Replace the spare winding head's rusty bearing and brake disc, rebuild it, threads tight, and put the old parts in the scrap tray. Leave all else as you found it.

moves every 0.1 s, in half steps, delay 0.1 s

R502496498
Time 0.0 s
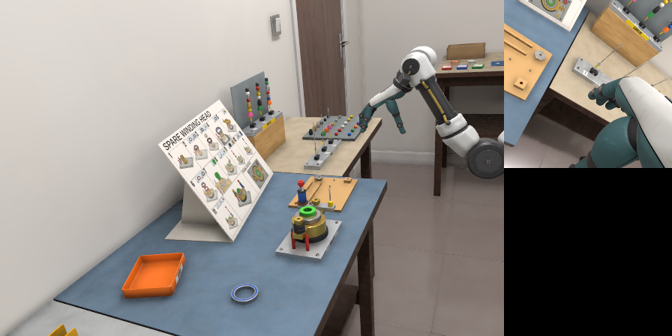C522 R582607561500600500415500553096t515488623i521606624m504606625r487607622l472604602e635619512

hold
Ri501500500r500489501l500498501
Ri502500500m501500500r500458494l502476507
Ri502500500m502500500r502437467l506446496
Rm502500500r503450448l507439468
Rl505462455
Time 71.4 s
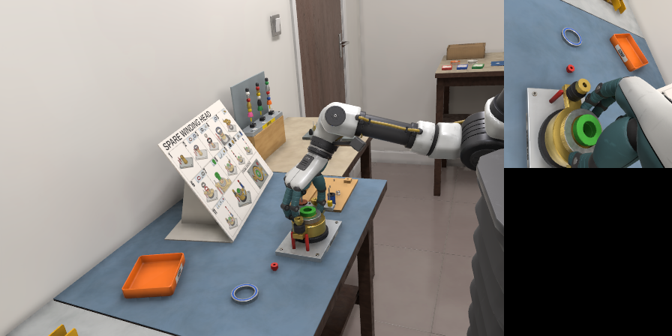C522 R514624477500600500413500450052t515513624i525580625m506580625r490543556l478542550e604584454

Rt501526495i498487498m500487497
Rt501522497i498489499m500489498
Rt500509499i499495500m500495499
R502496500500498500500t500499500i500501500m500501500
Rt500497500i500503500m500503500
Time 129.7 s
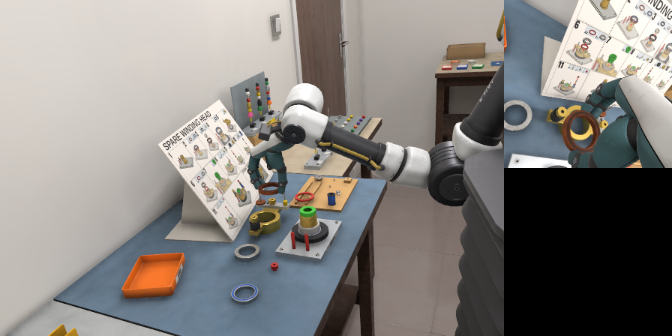C522 R486605475499600501425499566050t515514624i524579625m506579626r490542556l478542551e574590435

B516496569
B517496569
B515496563
B513497556
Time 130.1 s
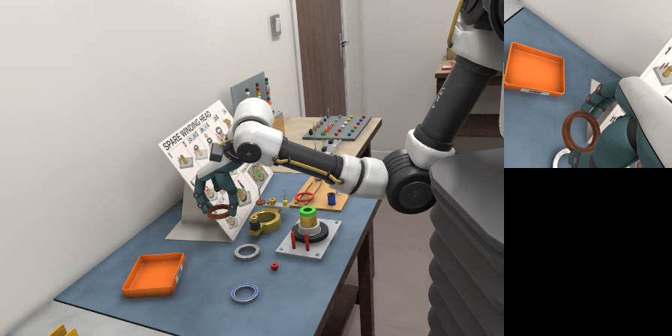C522 R460605453499600501413499549050t515514624i524579625m506579626r490542556l478542551e554590432

B510498544
B507498530
B504499515
hold
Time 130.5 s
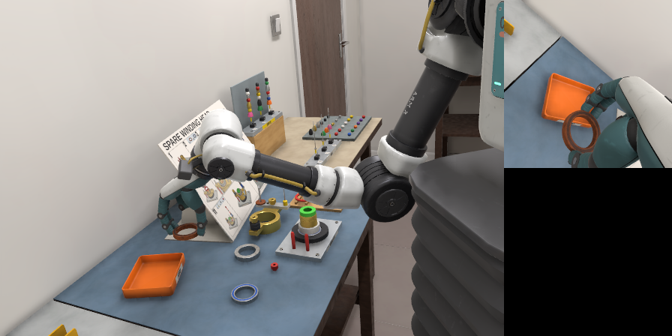C522 R449605440499600501408499540050t515514624i524579625m506579626r490542556l478542551e545590429

hold
hold
hold
hold
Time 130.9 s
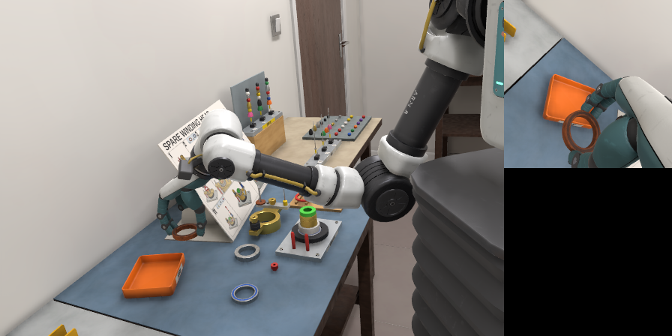C522 R449605440499600501408499540050t515514624i524579625m506579626r490542556l478542551e545590429

R494504501500504500500
R485512505500510500500
R468526513500520500500
R451540519500528500500
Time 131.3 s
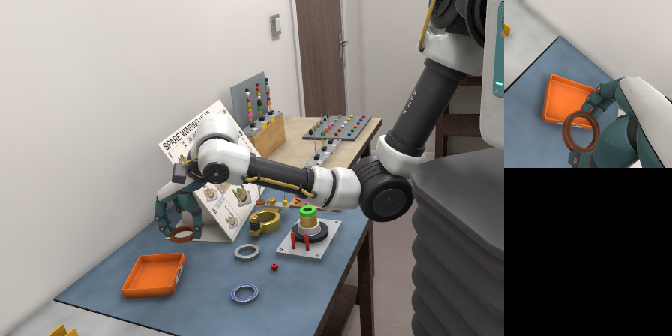C522 R446608442499600500412499547050t515514624i524579625m506579626r490542556l478542551e542589428

R440552524500534500500
R434556527500538502500
R436552527502538502500
R444546523502534502500
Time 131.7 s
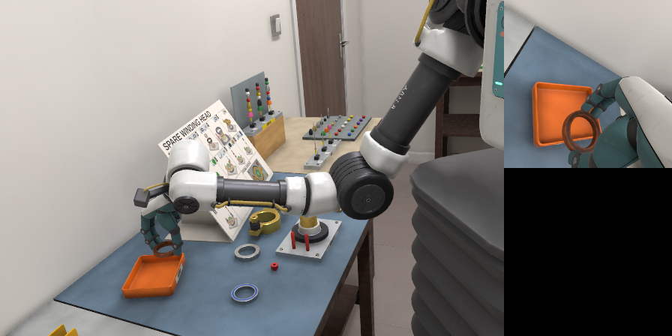C522 R432620448500600501426499568050t515514624i524579625m506579626r490542556l478542551e530583424

R461532517500524502500
R477518509500514502500
R491506504500508502500
hold
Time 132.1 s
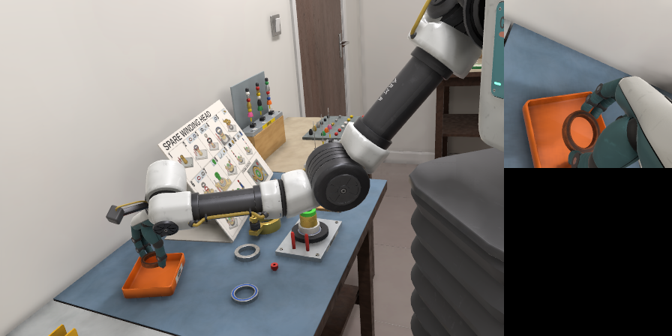C522 R426626451499600501436499576050t515514624i524579625m506579626r490542556l478542551e523578422

hold
hold
R499508496
R497524495
R499538496
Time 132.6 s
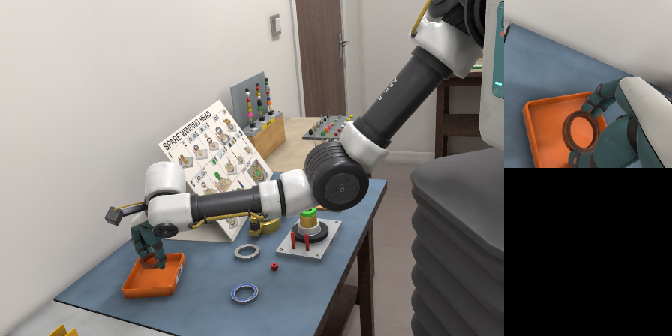C522 R426627451499600501436499577050t515514624i524579625m506579626r490542556l478542551e522578421

R502546498
R504540499
R502524500
R502508500
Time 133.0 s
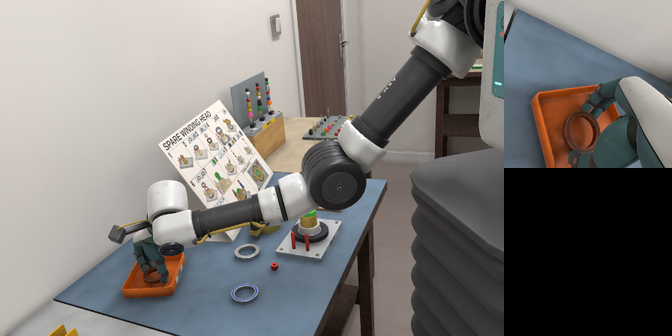C522 R426636451499600501436499577050t515514624i524579625m506579626r490542556l478542551e521577421

hold
hold
hold
R502496498t500508500i500496500m500495499r500501500
Rt500503500i500499500m500498500
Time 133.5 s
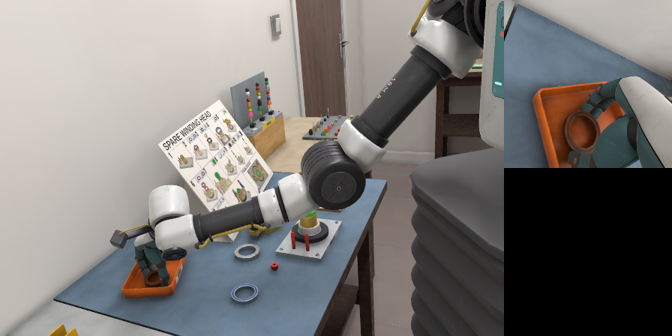C522 R426637451499600501436499577050t515514624i524579626m506579626r490542556l478542551e521577421

Rt500499500i500501500m500501500r500499500
R502494500t500497500i500503500m500504500r500499500
R502482500i500504500
R504468499i500502500
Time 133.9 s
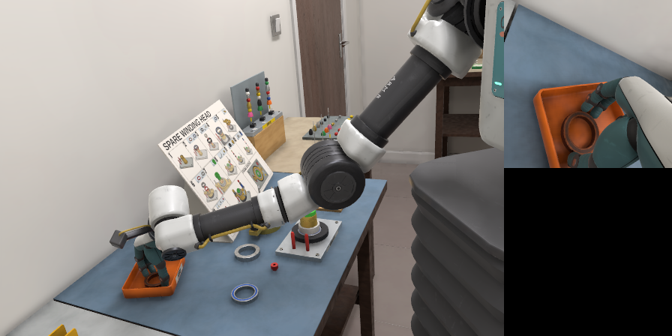C522 R425636451499600501436499577056t514511625i524582626m506582626r490542556l478542551e521577421

R505448497500498500500m500501500r500498502l500499501
R509434496500496500500t500497500i500502500m500503500r500499506l501498505
R522442489502486500500r500499505l500499504
R543466480500474498500l500500504
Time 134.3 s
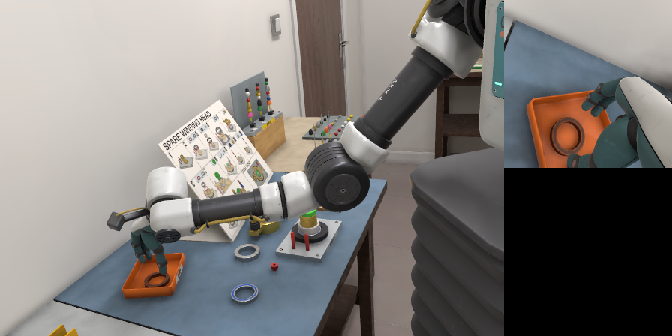C522 R427626450499600501433498574061t514509625i524584626m506585626r490540561l478540555e525580422

R567490469500458498500r500500502l500499504
R584506463500448500500r500500502l501499504
R595516458500440500500r500500502
R597516456500438500500r500500502
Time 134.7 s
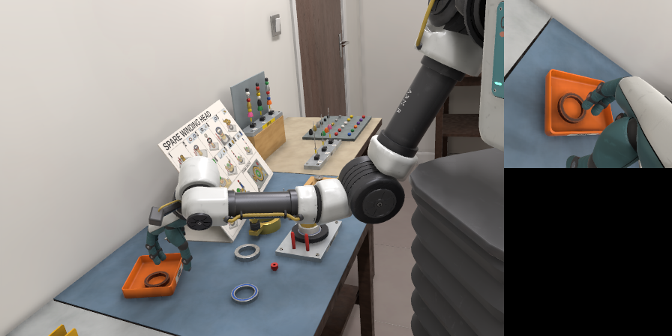C522 R443626443499600501412499547062t514508625i524585626m506585626r490540563l479539559e544591426

R599516455500436498500r500500502
R595516456498438498500r500500502
R589516457498442498500
R581514461498448498500
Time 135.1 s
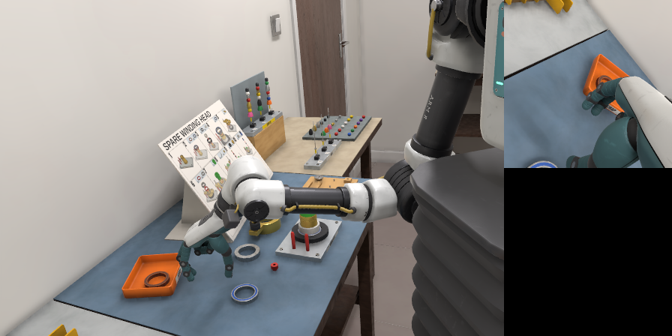C522 R462630433500600501400500504062t514508625i524585626m506585626r490540566l479539559e565595432

R559510472500462498500
R537506481500474498500
R516502490
R505500497498496500500
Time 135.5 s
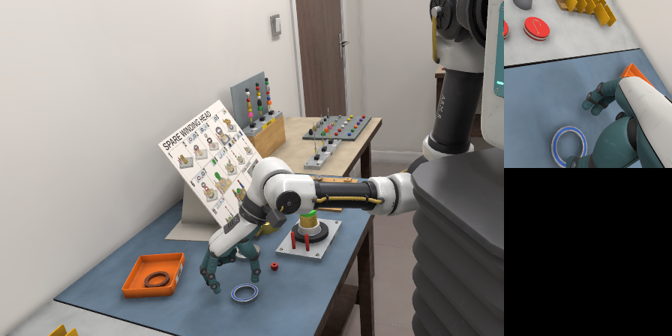C522 R471632429500600501401500484062t514508625i524585626m506585626r490540566l479539559e573595436

R500500498
R500498498500500500500
hold
R504502501
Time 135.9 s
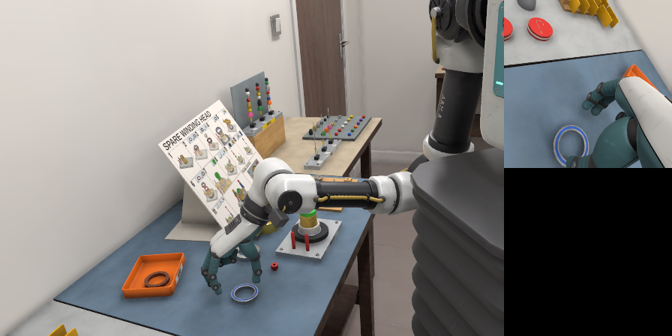C522 R471632429500600500401500484062t514508625i524585626m506585626r490540566l479539559e574595436

R513508505
R518518508
R515526505
R509528502
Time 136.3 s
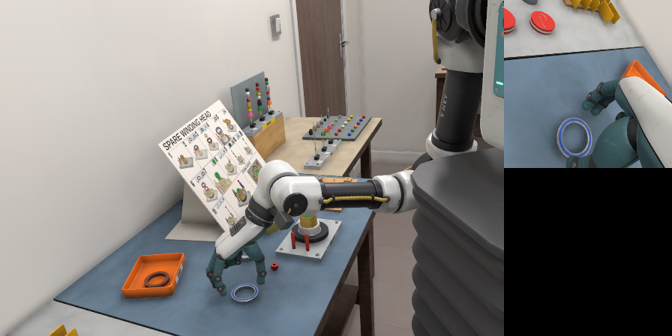C522 R474636431500600500401500484062t514508625i524585626m506585626r490540566l479539559e577595438

R502522500
R500514498t501511500i500490500m500489500
hold
Rt500501500i499500500m500498500
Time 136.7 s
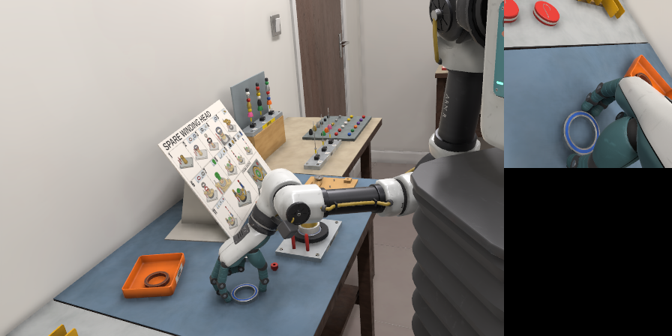C522 R474639431499600500401499484052t515513625i524579626m507579626r490540566l479539559e578595437

Rt501506499i499500499m500500499r500500498l500500499
Ri499498499m500500499r500500497l501500497
Rt501507499m500497499
Ri500496500m500495500r500500497l501501497
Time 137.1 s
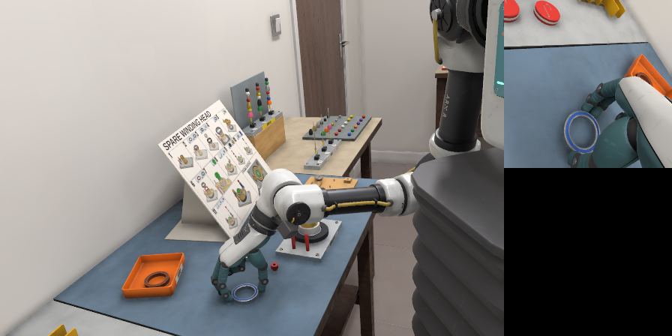C522 R475639431500600500401500484052t515514624i523580625m506580625r490540563l479539557e578595437

Rt501507500r500500497
Rl500500498
Rt500508500i500496500r500500497l500500498
hold
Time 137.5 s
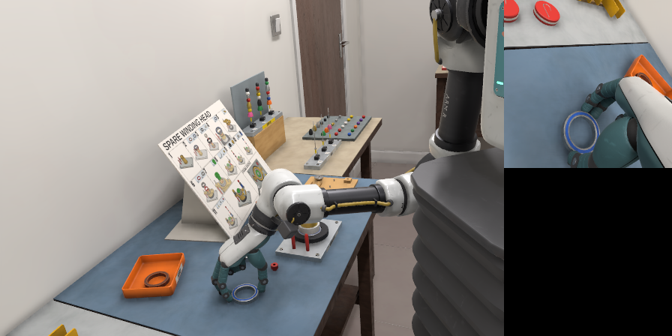C522 R474639431500600500401500484051t515514625i524579625m507579625r490540560l479540554e578595437

hold
R502498498r499501499l500501499
R502492498
R500480500
R497462503500502500500r500502499
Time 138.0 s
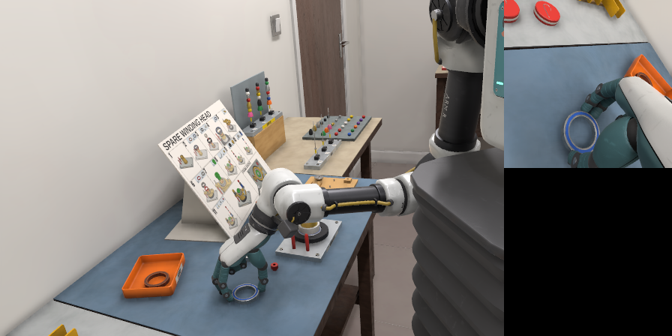C522 R475638431500600500401500484051t515514625i524579626m507579626r490541558l478541553e578595438

R487438515500506500500
R476418532500508500500
R469410544500510500500
R467414546500510500500
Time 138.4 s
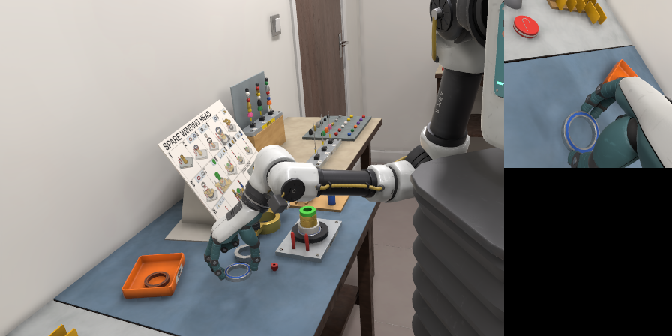C522 R471623437500600500401500489051t515514625i524579626m507579626r490542557l478541553e572591447

R473434535500508500500
R484456520502506500500
R494478508
R498490500
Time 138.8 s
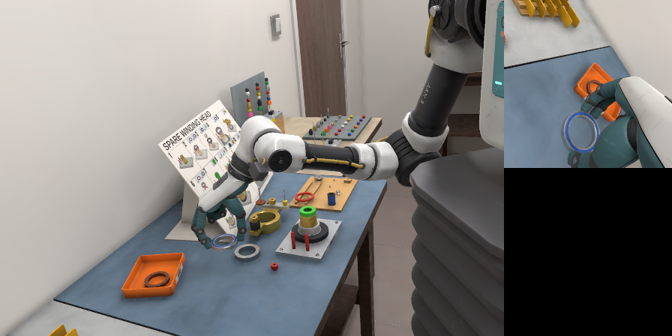C522 R467613443500600500400500494051t515514625i524579626m507579626r490542557l478541553e567587455

hold
hold
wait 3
R500500498
hold
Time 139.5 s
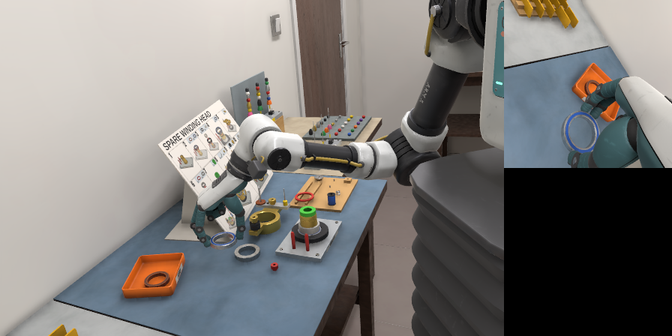C522 R467613443500600501400500494051t515514625i524579626m507579626r490542557l478541553e567587455

hold
hold
B498500496
B493500483
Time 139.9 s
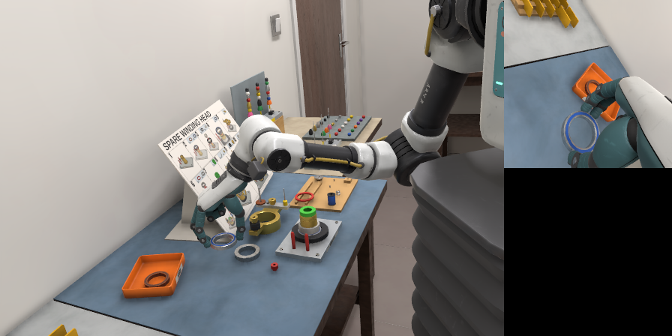C522 R467614443500600501400500494051t515514625i524579626m507579626r490542557l478541553e568587455

B486500465
B480501450
B476501441
B475501438
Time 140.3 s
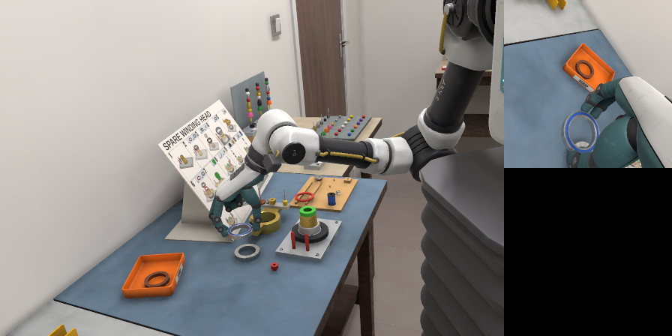C522 R482614457500600501400500506051t515514625i524579626m507579626r490542557l478541553e588587458

B476501441
B480501451
B486501464
B493501482
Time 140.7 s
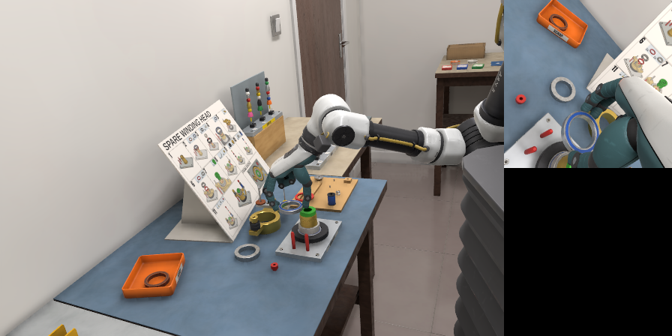C522 R509613473500600500402500522051t515514625i524579626m507579626r490542557l478541553e609587456

hold
hold
hold
hold
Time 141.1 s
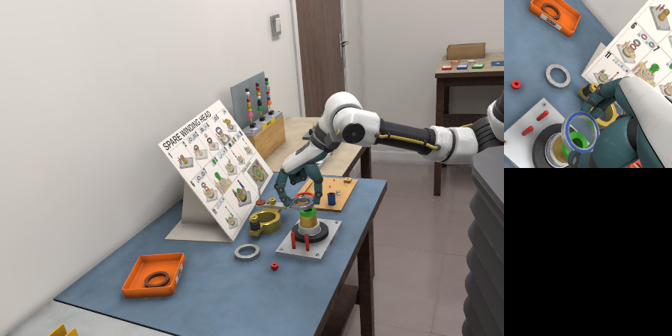C522 R510614475500600500403500524051t515514625i524579626m507579626r490542557l478541553e610587456

hold
hold
hold
hold
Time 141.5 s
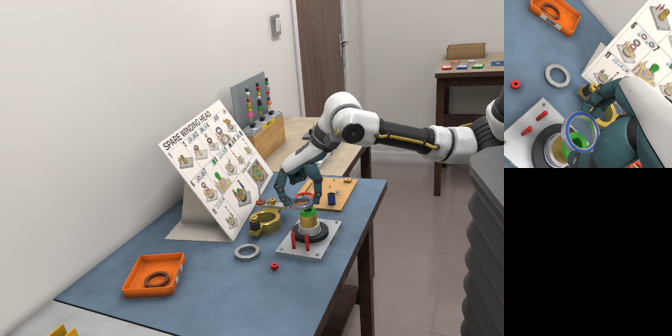C522 R511614475500600501403500524051t515514625i524579626m507579626r490542557l478541553e610587456

Rt501508499
hold
R502498500
R509504502
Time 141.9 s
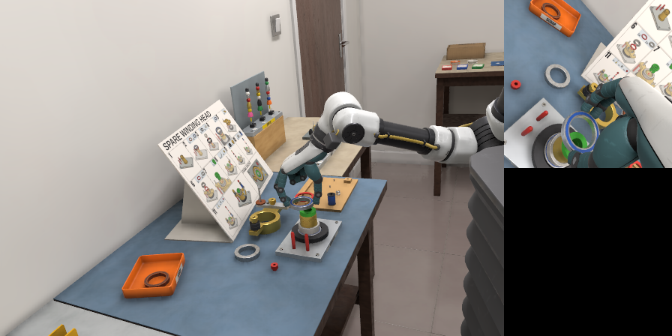C522 R511614475500600501403500524051t515514625i524580626m507579626r490542557l478541553e610587456

R513508505
R516512507500502500500
R514510507
hold
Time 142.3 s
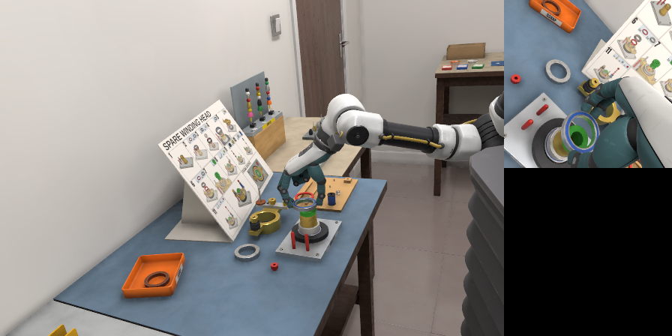C522 R513616476500600500403500525051t515514625i524580626m507579626r490542557l478541553e615586459

R502498500
R500496498
hold
hold
R500500498
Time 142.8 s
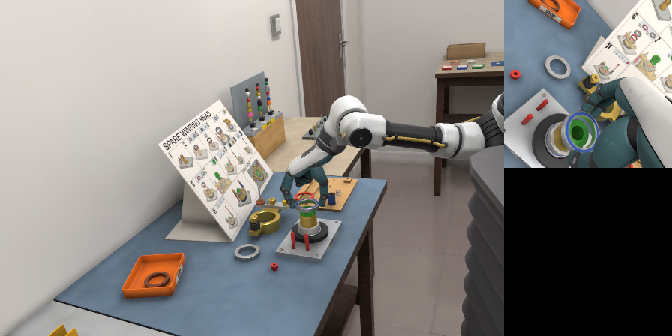C522 R514617476500600500403500525051t515514625i524580626m507579626r490542557l478541553e615585459

R498504500
R498508498
R498508498
R500506498
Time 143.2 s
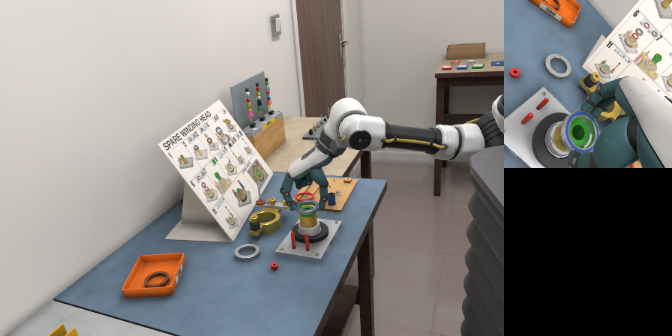C522 R514618477500600501403500525051t515514625i524580626m507579626r490542557l478541553e615586458

R500506498
R500508498
R499510496
R499510496
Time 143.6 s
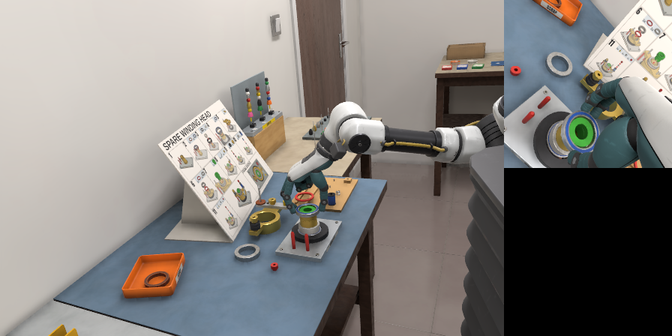C522 R514621477500600500403500525051t515514625i524580626m507579626r490542557l478541553e615587457

R500508498
R500508498
R500508498
R500508498
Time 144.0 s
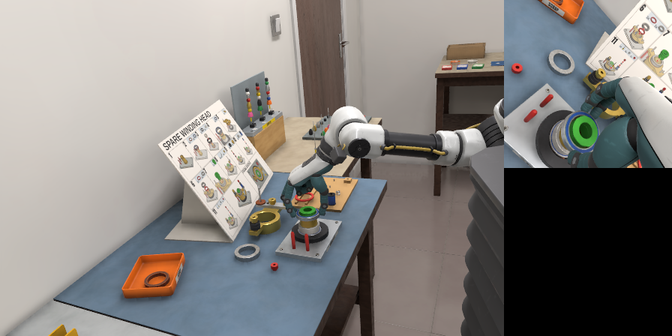C522 R514623477500600500403500525051t515514625i524580626m507579626r490542557l478541553e615587455

R500508498
R500508498
R500508498
R500508498
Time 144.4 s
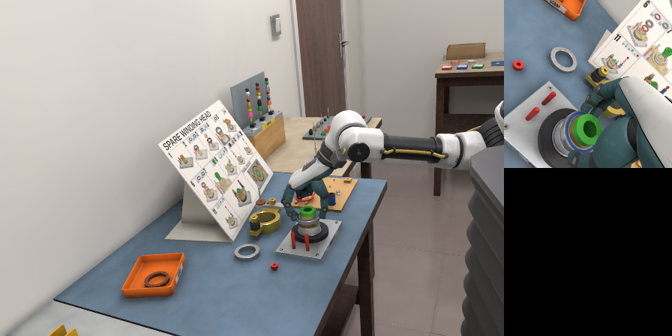C522 R514625477500600500403500525051t515514625i524580626m507579626r490542557l478541553e615588454

R500508498
R500508498
R500508498
R500504498
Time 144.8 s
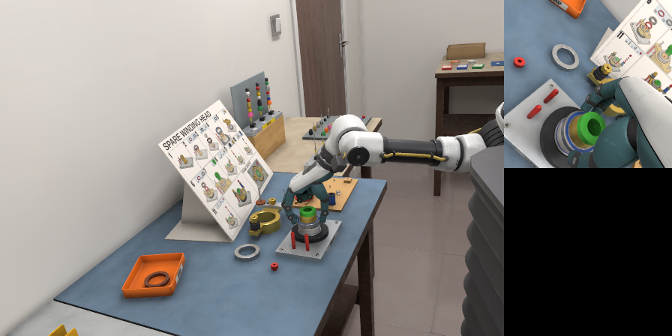C522 R514628477500600500403500525051t515514625i524580626m507579626r490542557l478541553e615589453

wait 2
R500500498t500505500i499497500m500498500
Rt500501500i500499500m500499500
Rt500498500i500502500m500502500
R500498498t500497500i500504500m500504500
R500486498t500495500i500506500m500506500r500500501l500500501
R500470498i500504500r500498503
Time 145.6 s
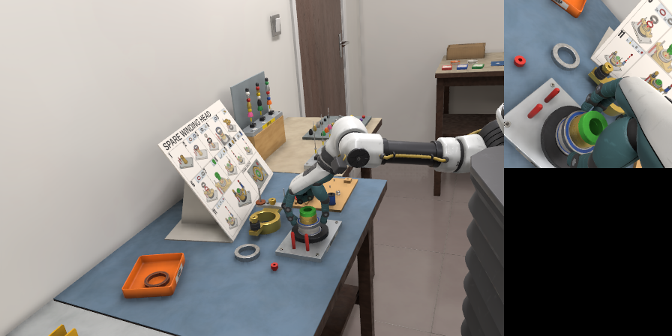C522 R514628477500600500403500525056t515511625i524582626m507582626r490542557l478541553e615588453

R500446498r500497504l500499502
R500428500t500501500i500499500m500500499r500497504l501498503
R499428513t500501500m500499500l501498503
R501446531498502500500r500500502l501499503
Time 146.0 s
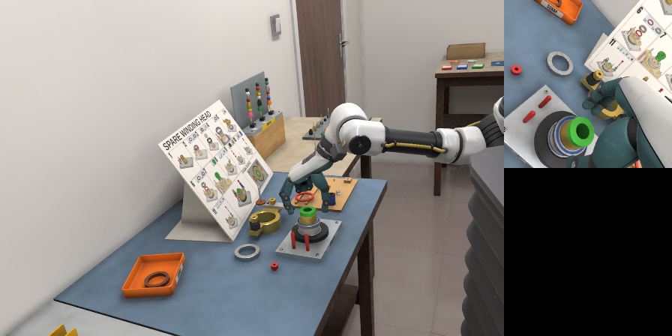C522 R514617477500600501403500525062t515509625i524585626m507585625r490539562l479539555e615584461

R503476557r500500502l500500502
R504502579500502500500l500500502
R505518595500504500500r500501502
R506520599l500500502
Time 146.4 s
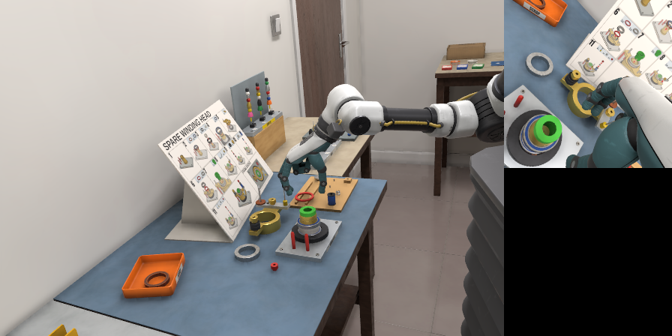C522 R515614490500600500403500526061t515509625i524584626m507584626r490539564l479539558e618572476

R506520599500504502500
R506522599r500501501
R504522598502504502500
R505524595502504502500
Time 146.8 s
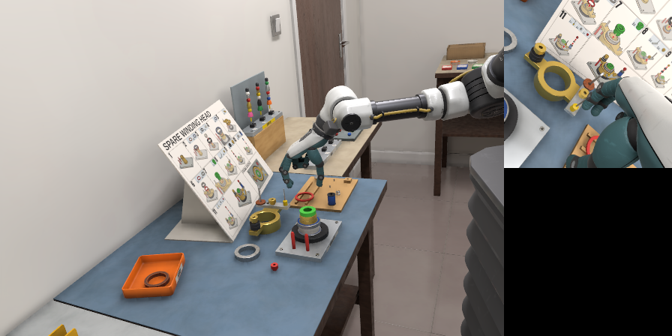C522 R516619511499600500404500528061t515509625i524584626m507584626r490540566l479539560e616565482

R505536577
R504546554500502500500
R502544526
R500532508
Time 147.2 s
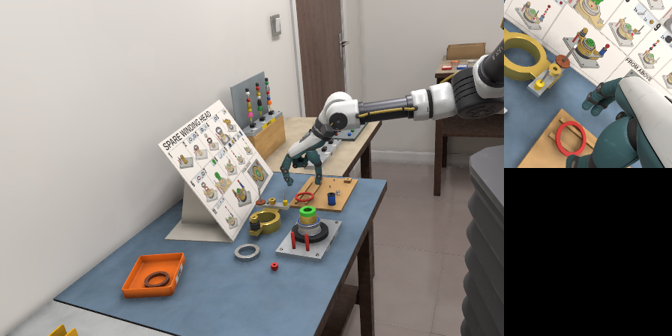C522 R517627526499600499405499530061t515509625i524584626m507584626r490540566l479539560e610568480

R500514498
hold
hold
R502498498
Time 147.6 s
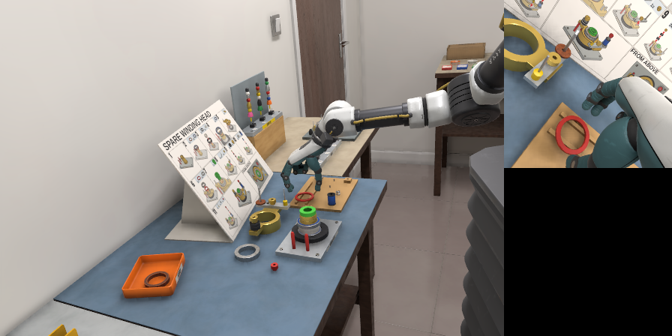C522 R517630527499600500405499530061t515509625i524584626m507584626r490540566l479539560e609569479

hold
R499502496
R499508494
R499514496
